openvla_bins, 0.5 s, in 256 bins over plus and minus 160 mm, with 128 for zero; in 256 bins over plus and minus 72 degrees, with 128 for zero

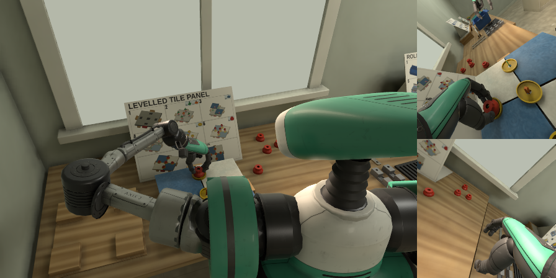R 491 51 1001, 0 80 60, -16 -59 79, 64, tips 15 7 124, 24 86 126, 7 87 125, -10 41 66, -22 39 59. L -35 106 1047, -1 79 61, -90 25 -35, 23, tips 15 -27 124, 24 -63 125, 7 -66 125, -10 -41 57, -22 -41 51. Base. Camera 798, 0 -80 -60

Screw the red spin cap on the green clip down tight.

128 128 128 128 128 128 171 128 128 128 128 128 128 128 128 128 128 128 128 128 128 128 128 129 128 127 211 191 20 128 128 128 128 128 128 128 128 128 128 127 127 128 128 128 128 128 128
